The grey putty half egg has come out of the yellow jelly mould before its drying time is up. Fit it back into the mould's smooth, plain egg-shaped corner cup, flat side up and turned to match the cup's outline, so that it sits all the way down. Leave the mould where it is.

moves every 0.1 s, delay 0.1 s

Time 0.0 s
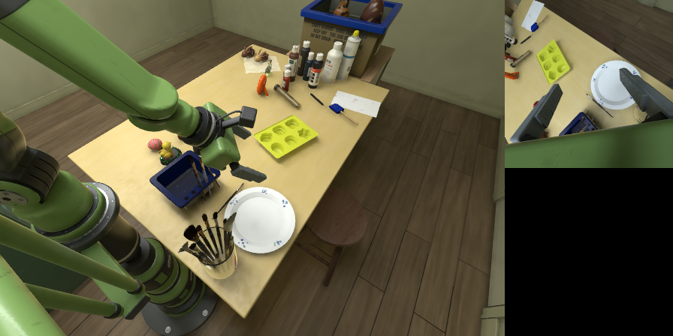C553 R498596326555578530528517405104

hold
R497500505500498499500
R493501512500494499500
R488501521500488498500
R483502530501484497500
R479502535501481496500
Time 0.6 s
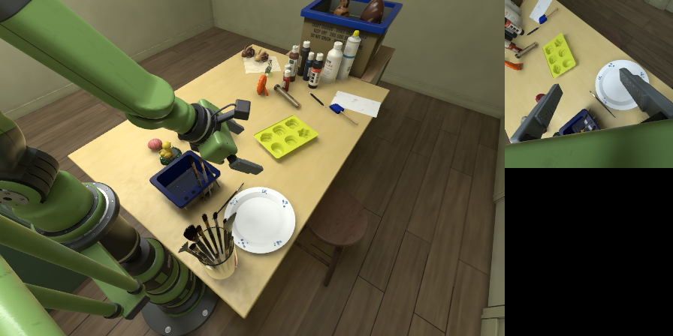C553 R494596332553576537540516410104

R477502537501479495500
R476503538501478495500
R476503538501478496500
R476503538501478496500
R476502537501478495500
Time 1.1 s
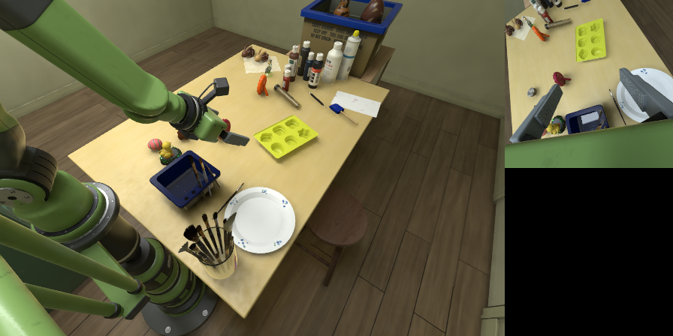C553 R482597352541572556572512432104

R476502536501478495500
R475503537501478496500
R475503537501478496500
R474503536501478496500
R476502533501480496500
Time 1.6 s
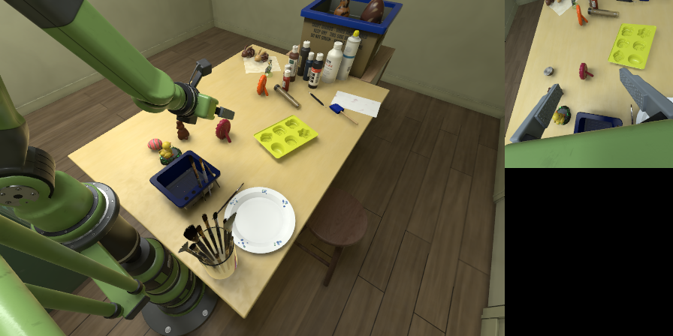C553 R468599372521568570594505467104

R480502529501483496500
R485502522501487497500
R490501513500492499500
R494500507500496500500
R498500503
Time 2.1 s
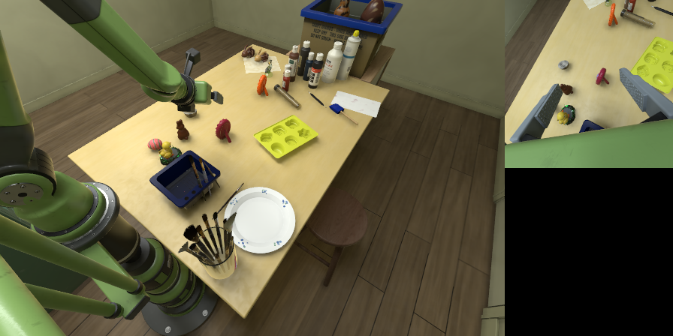C553 R460600384507567574600500491104

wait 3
R500500500
hold
hold
R494506507496503502497
R488512515492506505491
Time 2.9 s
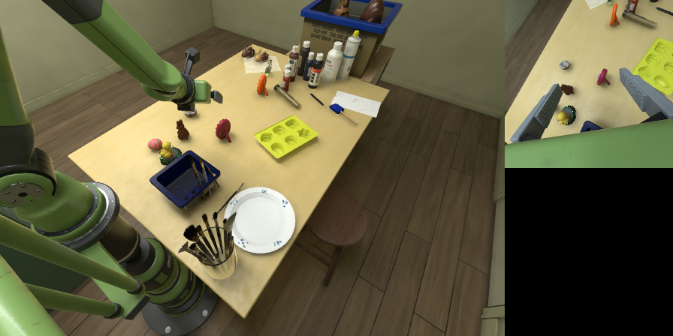C553 R459600385507568573600501491104

R482518523488509506500
R479521529486512506491
R477523532486516504500
R478522530488518501496
R483517523491516500500
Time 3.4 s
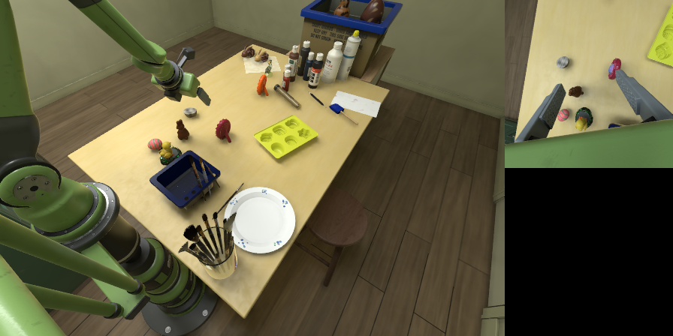C553 R449611399514583554595505468088

R489512515495512500500
R493508513498510499500
R493507513499510497500
R493508513499510497497
R489511518500514496500
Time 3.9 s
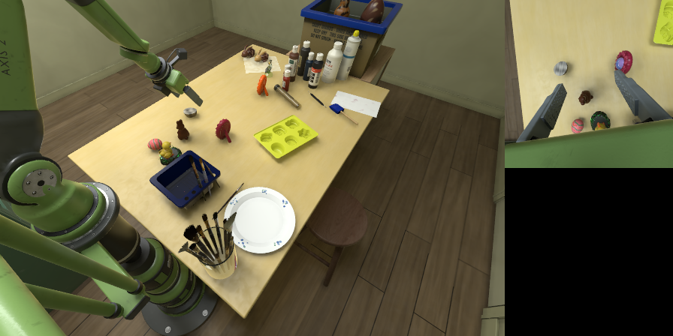C553 R443617408527586542585499448084

R484516527500519494500
R480519534503521491500
R479519536506521490500
R479518536510518490500
R479519536512515491500
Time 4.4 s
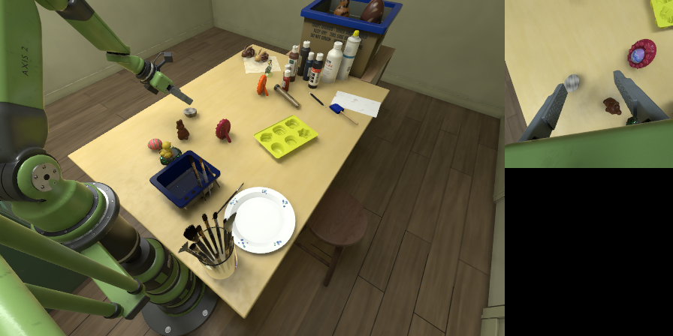C553 R434626424552579533561493421083

R484523532511512493500
R491529525509510495500
R498528515506506496500
R502522507502503497500
R503513503
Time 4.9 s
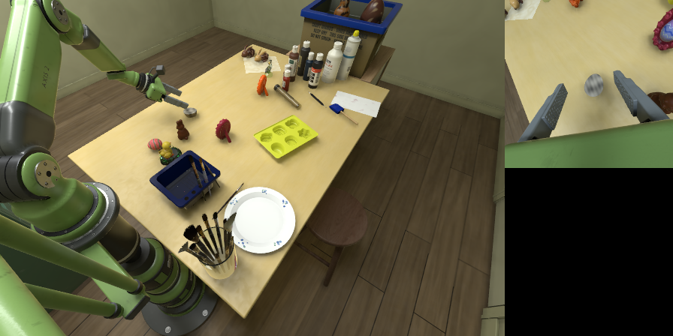C553 R429639436566567533545500410083

R502506501
R501502500
hold
hold
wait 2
R505508501501501500490
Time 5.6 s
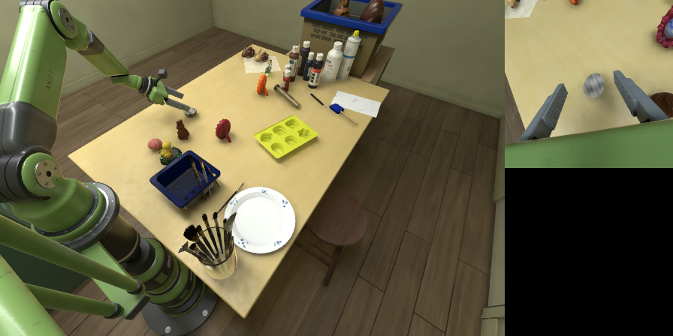C553 R429642437567567533544500410083

R510515502501503501483
R510519502500503501500
R508518503500502500489
R506516502500501500500
R504513501
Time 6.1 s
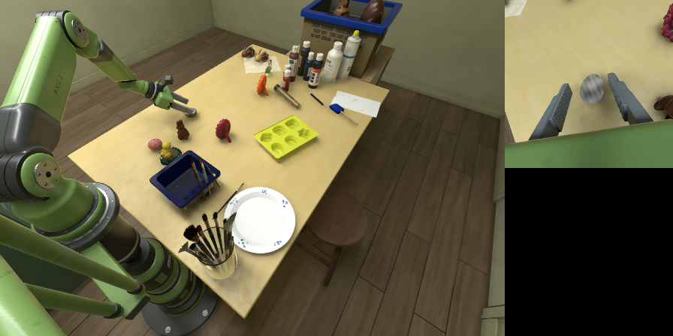C553 R433649438568567531541501409062

R501507500
hold
hold
R500500501500500500460
R500500501500500500460
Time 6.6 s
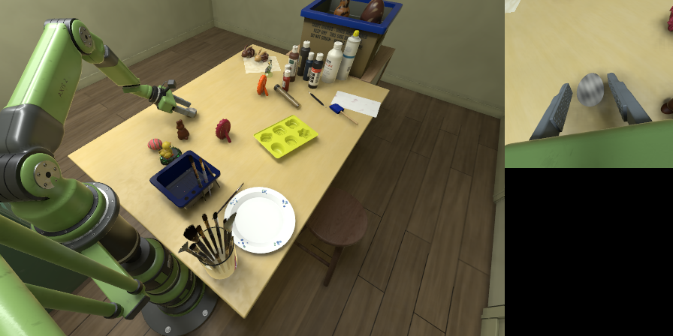C553 R434652438568567531541501409062

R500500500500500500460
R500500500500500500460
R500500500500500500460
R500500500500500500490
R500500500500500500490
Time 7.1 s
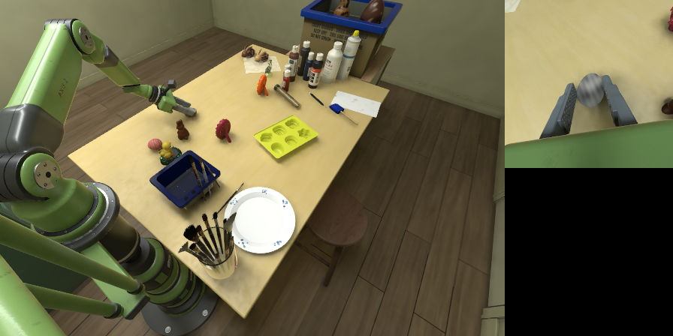C553 R434652438568567531541501409044

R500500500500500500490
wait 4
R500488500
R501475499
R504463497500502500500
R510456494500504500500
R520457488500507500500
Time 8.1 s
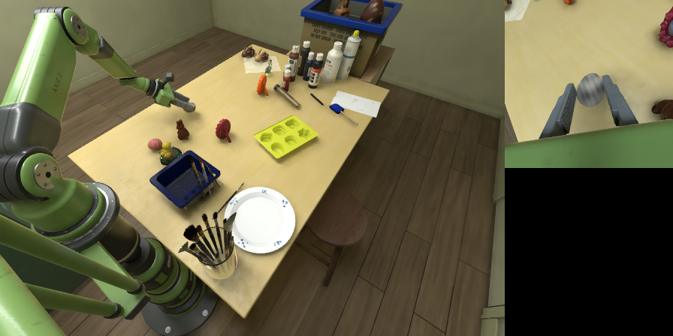C553 R435643438568567530540501408046

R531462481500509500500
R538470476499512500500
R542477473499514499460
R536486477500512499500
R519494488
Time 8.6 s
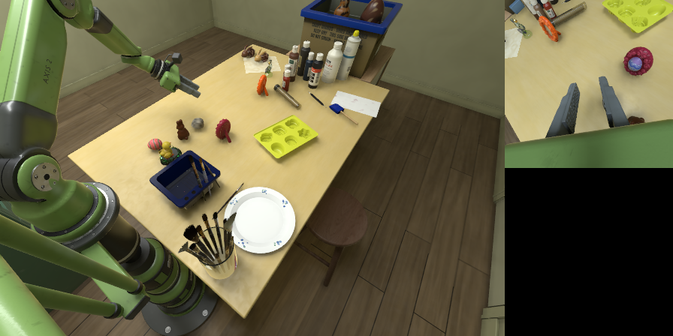C553 R451624427572567517523500403034

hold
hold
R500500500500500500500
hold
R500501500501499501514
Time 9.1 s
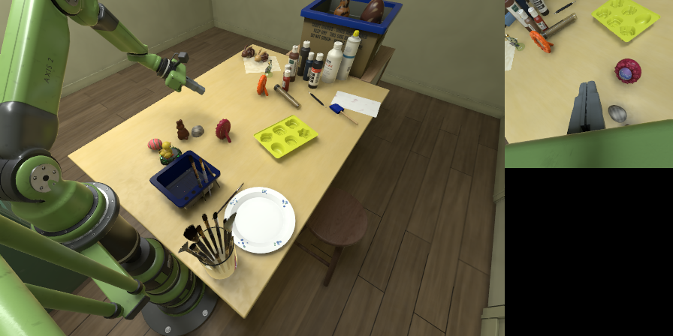C553 R456623424573567514518501402000

R498502501503496504500
R497504501505492509538
R495506501507489513500
R494507501508488516540
R492508501508487519540
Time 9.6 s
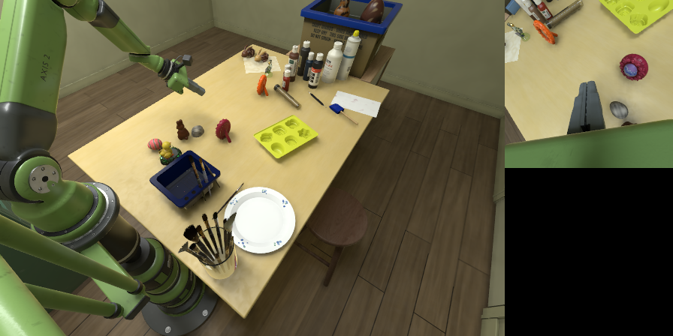C553 R455624425562574526528510404000

R491508500508486521540
R489508498507485523540
R489507498506485524540
R489506498505486523534
R489506497503487522500
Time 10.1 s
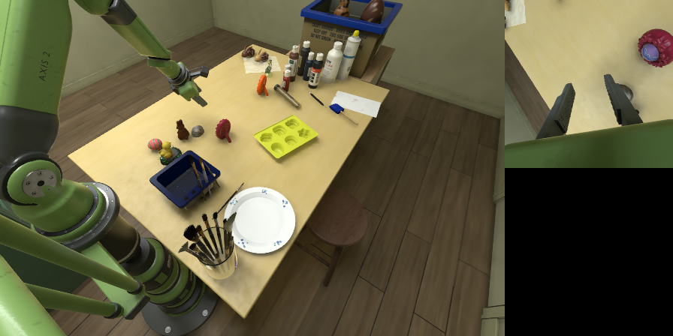C553 R450629424522585548541536416058

R488507495500486522500
R488507494498484523500
R489506492495484521500
R490506491491485519500
R491506489487486516500
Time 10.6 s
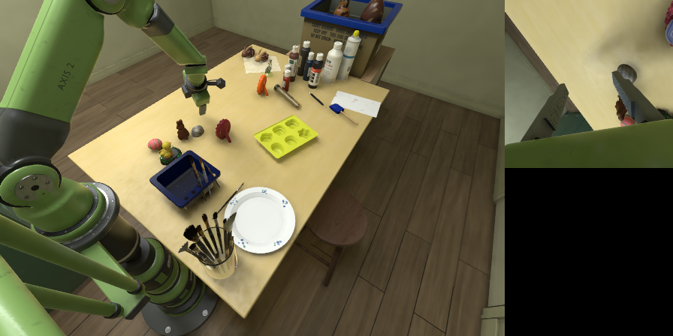C553 R444632422474585546543553427078

R492506488483486513500
R494507487480487509500
R496507486478489504500
R497506486476491499500
R499506487476492496500
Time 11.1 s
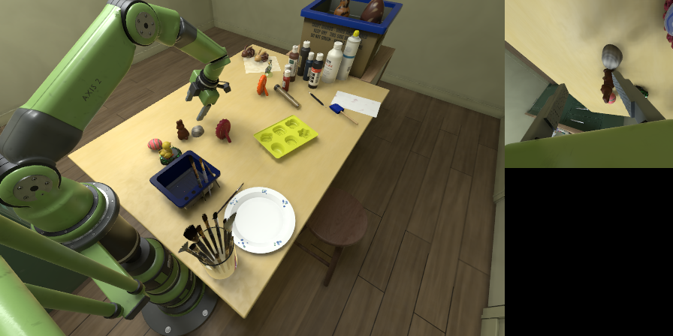C553 R441635415449586509551538423078

R500506488478493494500
R501506490481494493500
R500510493486496495500
R500513495491498497500
R500509498
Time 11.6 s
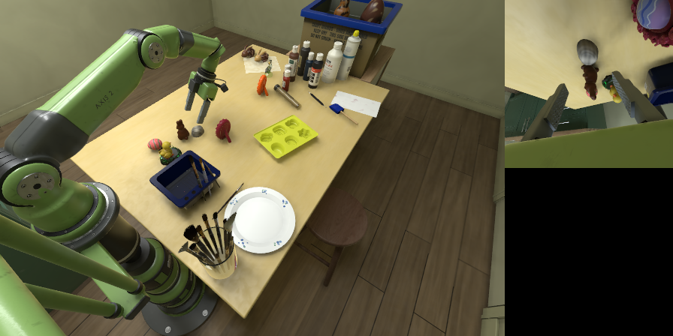C553 R441639410459587471563503422078

R500504500499500500500
hold
hold
hold
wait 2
R498510498500499500495
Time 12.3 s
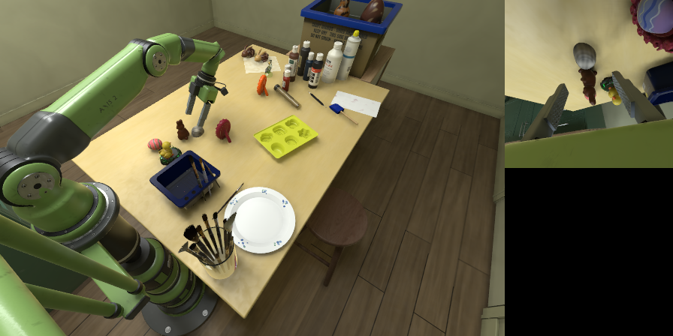C553 R441641409460586468563500422078

R496519496500499500489
R494525495500499500500
R495524495500498500486
R497521497
R498517499500500500495
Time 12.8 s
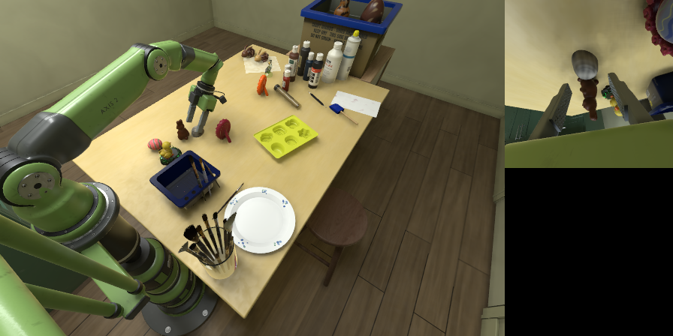C553 R439652407461586467565500424062

R499514500
R500511500500500500491
R501508500
R501504501
hold
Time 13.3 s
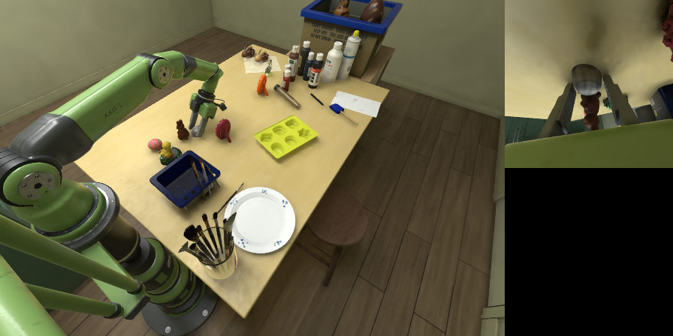C553 R439658407461586467565500424048

R500500500
hold
R500500500500500500460
R500500500500500500460
R500500500500500500460
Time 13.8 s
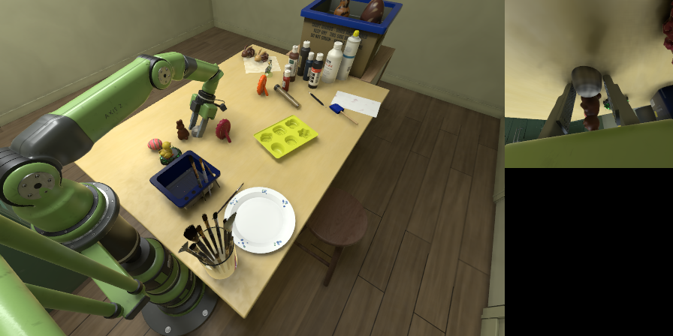C553 R439658407461586467565500424047

R500500500500500500490
R500500500500500500490
R500500500500500500490
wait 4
R500488500
R499477502501499501500
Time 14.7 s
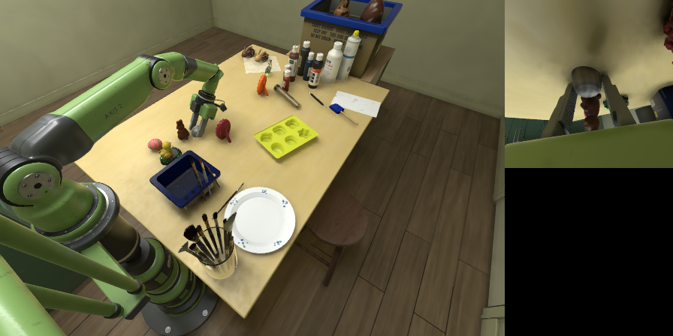C553 R439658407461586467565500424043

R497475509508495505500
R495481515515490509500
R494489520519487512500
R492496522521486513500
R492500523522487512500
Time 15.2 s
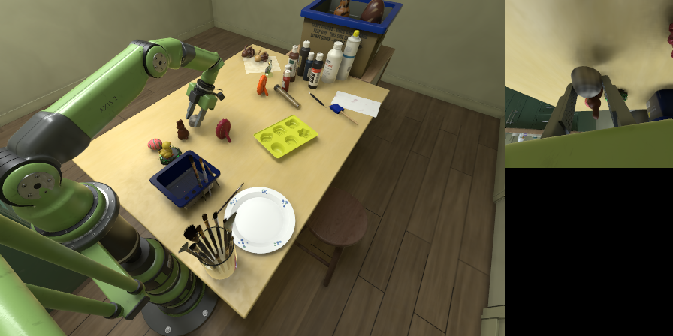C553 R437648413454586477573521435043

R492500524523487511500
R492499524524486509500
R492499524524487508500
R493499524525488507500
R494499524526488505500
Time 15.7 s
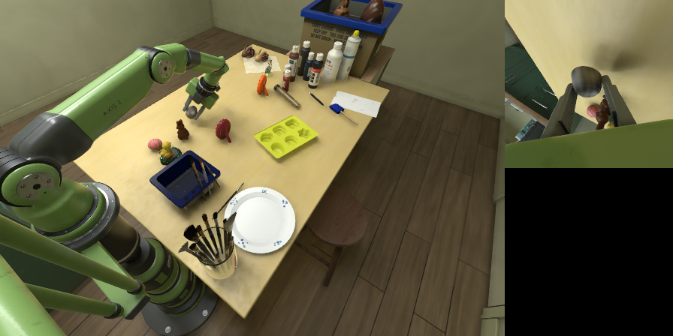C553 R432648425441581500577556471043

R494498525526489503500
R493498525527489501500
R494499525527490500500
R494499526527491498500
R494499526528491496500
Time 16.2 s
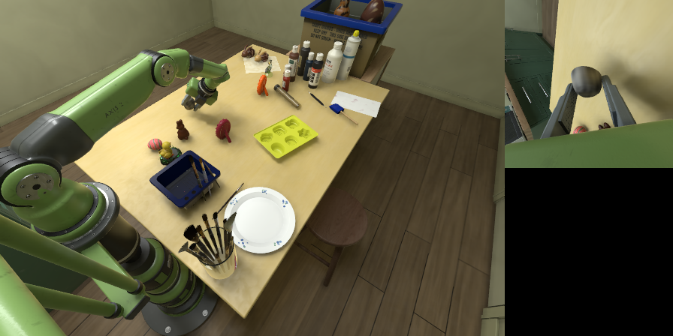C553 R429647438435572524576563518043

R494498526528492494500
R495498526527493493500
R495498527527493491500
R495498527526494489500
R495499526525496487500
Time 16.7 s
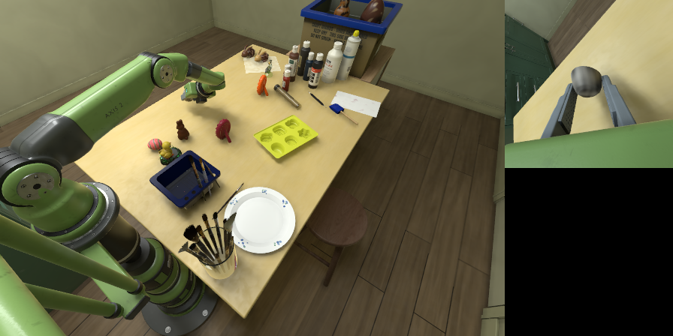C553 R426647453437561548576535555043

R496504522521497488500
R497509518517497491500
R499512510510498495500
R500513504
R500513501501500500500
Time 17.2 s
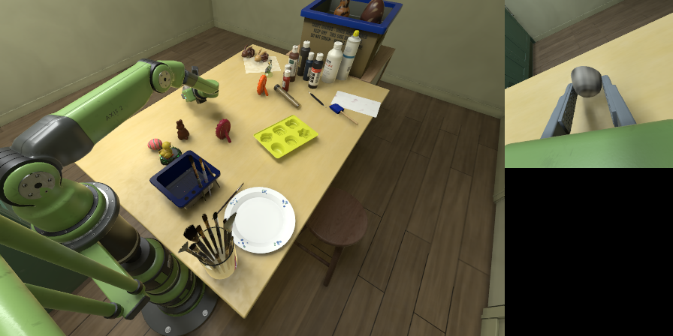C553 R424650463443552564575501566043

R500513500
R500508500
hold
hold
R500500499500500500526
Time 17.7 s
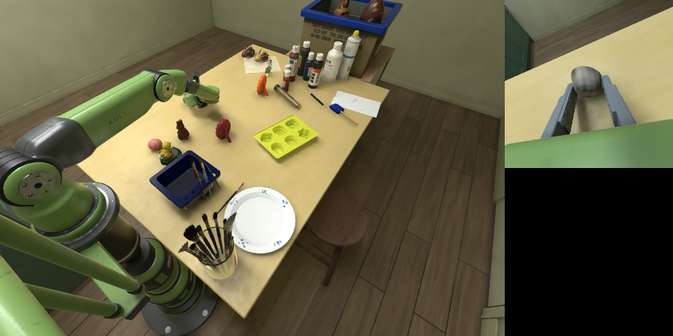C553 R424655463443551564575500566043

hold
hold
hold
hold
hold
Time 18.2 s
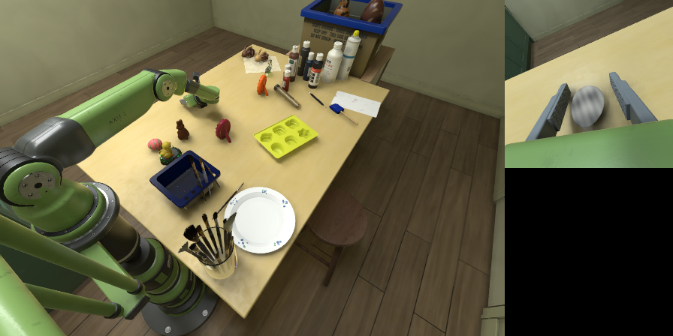C553 R424655463443551564575500566069

R500498500
R500490501
R500481500500501499504
R502474498499505499500
R505472495498509499510
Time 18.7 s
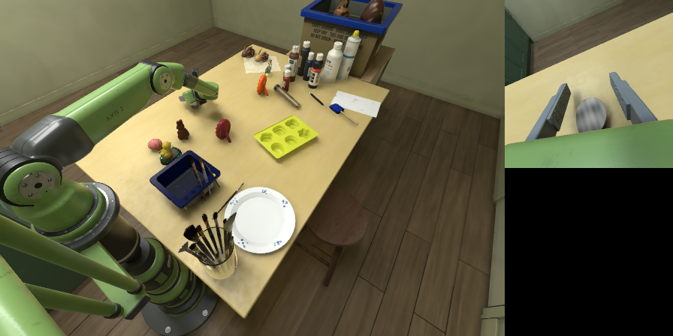C553 R424649463445552565576500565072

R507480492497513498500
R508490490495517497503
R509495488494518497500
R509496488495518497500
R509496488495517498500
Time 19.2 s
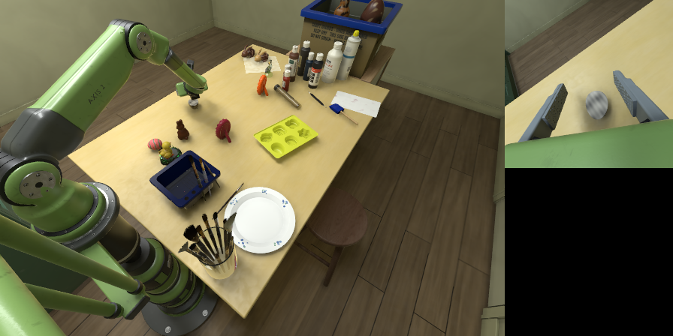C553 R428641458467559574591500541082

R507497489495515499500
R506499492497512499500
R504502495498508499500
hold
R500500499
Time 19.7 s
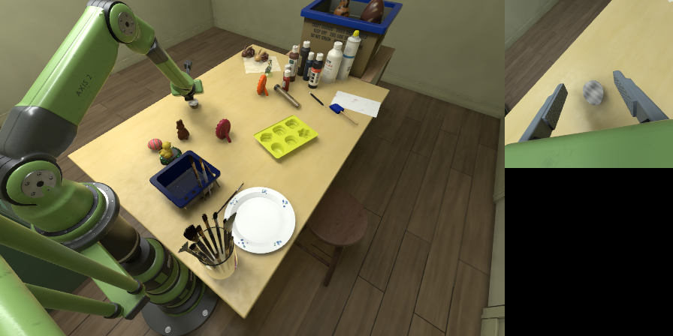C553 R432640454485564575598500519082

hold
hold
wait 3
R500504502500504500495
R500509503500508500489
R500513503499511500500
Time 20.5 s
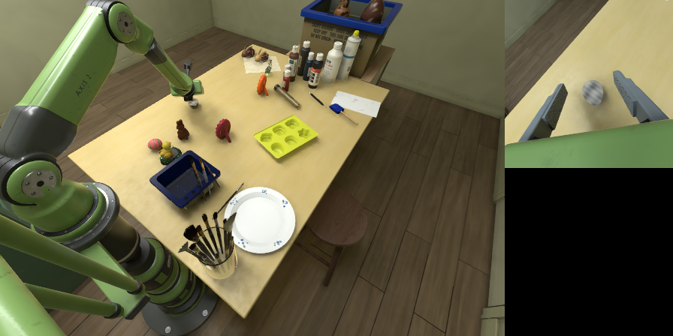C553 R431642454488564576599500516082

R500513503499511499484
R500515503500510499500
R500517503500507500497
R500515503
R500512502500501500500
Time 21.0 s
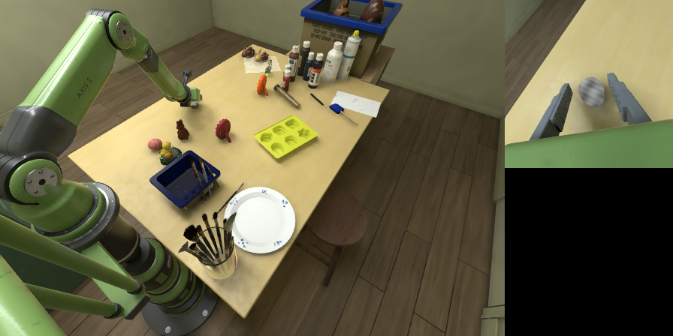C553 R432650456501565576600500499062

R500506502
hold
hold
R500500500500500500460
R500500500500500500460
R500500500500500500460
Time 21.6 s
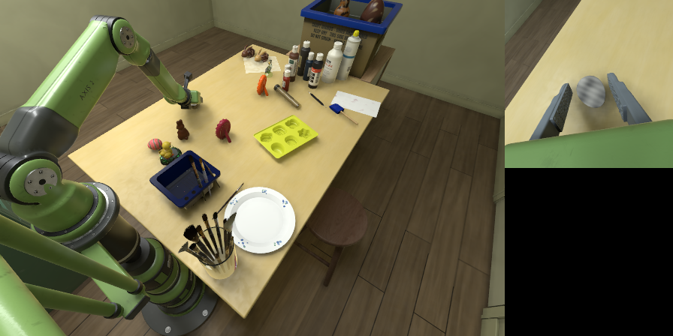C553 R432652456501565576600500499062

R500500500500500500460
R500500500500500500460
R500500500500500500490
R500500500500500500490
R500500500500500500490
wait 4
R500488500
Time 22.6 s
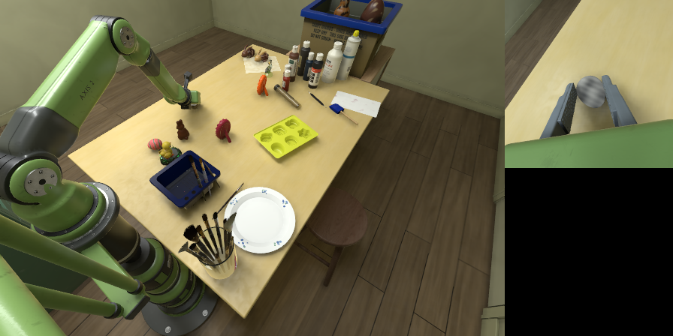C553 R432652456501565576600500499044

R501475499
R504463497
R509457493500499500500
R517458487500498500500
R526462480500498500500
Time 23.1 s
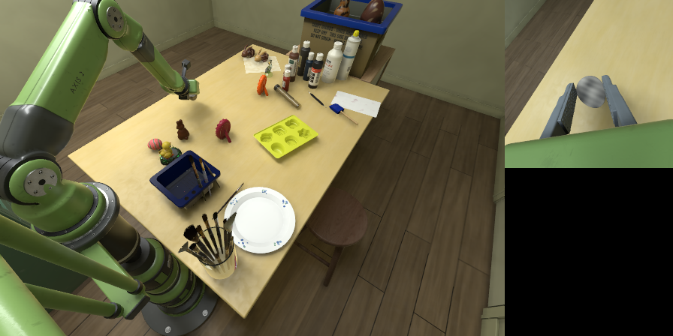C553 R433638455501565576600500500044

R533471474500497500500
R537478471500496500500
R539484469500496500500
R539488469500497500500
R539491469500497500500
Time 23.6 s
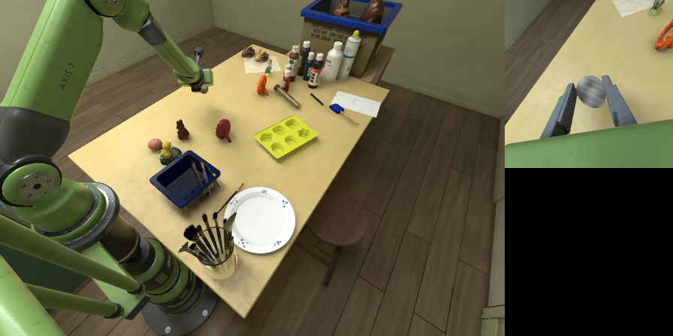C553 R451623441496564576600500505044

R540493468500496500500
R541495467500496500500
R540498468500497500500
R540500468499497500500
R540500469500496500500
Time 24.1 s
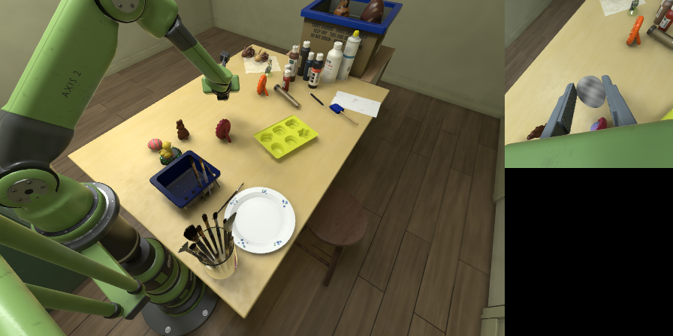C553 R472619423491564576599500512044

R540501468500496500500
R541502468500497500500
R541503468500497500500
R540504468500496500500
R540506468500496500500
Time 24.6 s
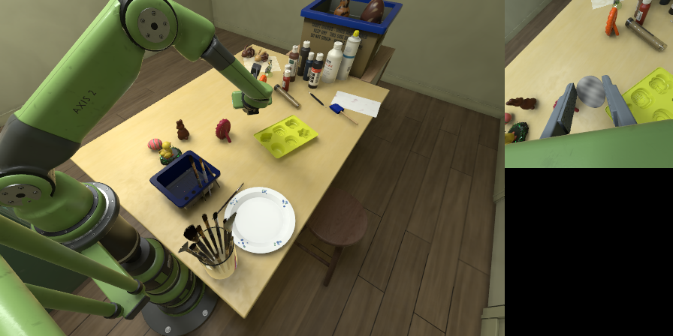C553 R494620406486564575598500519044

R541508468500497500500
R539512469500497500500
R536518472500497499500
R526528479
R515535488500499500500
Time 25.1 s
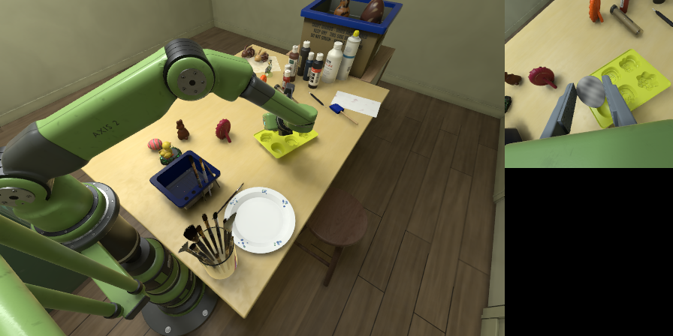C553 R515626389481564574597500525044

R506531496
R502523499
R501512500
hold
R500500500
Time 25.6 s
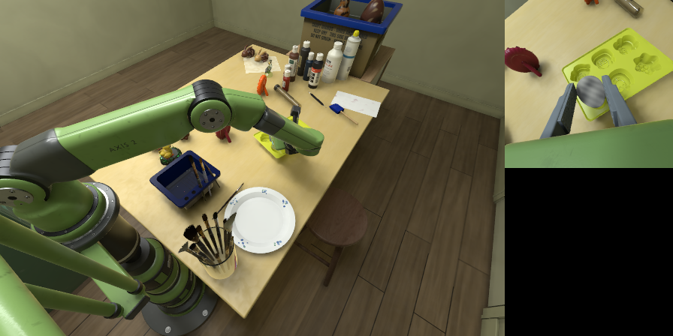C553 R519640386480564574596500526044

hold
hold
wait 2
R500508500500497500500
R499515500500495500500
R499517500500496500500
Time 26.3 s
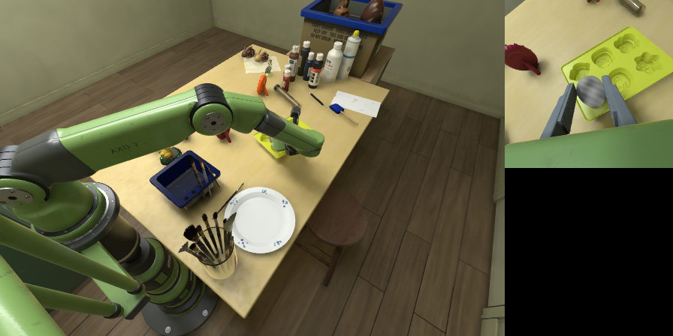C553 R519642386478565573596500529044

R500514501
R500512500
R500510500
R500506500
R500502500
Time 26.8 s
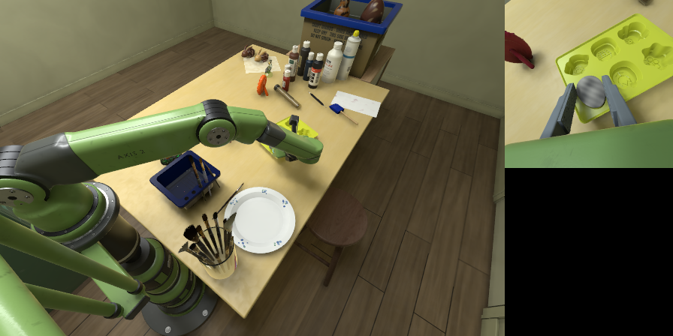C553 R519649386476565573595500531044

hold
hold
R501500500500499500510
hold
hold
hold
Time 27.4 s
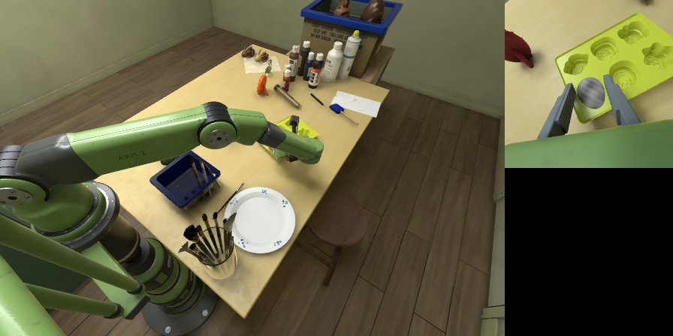C553 R519649386476565572595500532054

R500495500
R500487499
R501478494500500500521
R505472486
R507471480500500500540
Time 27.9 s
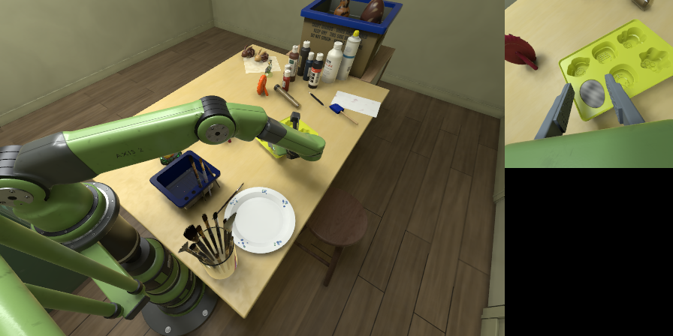C553 R519644385476565572595500532054

R507474478500500500539
R506479481500500500537
R504485486
R502491492
R501496497
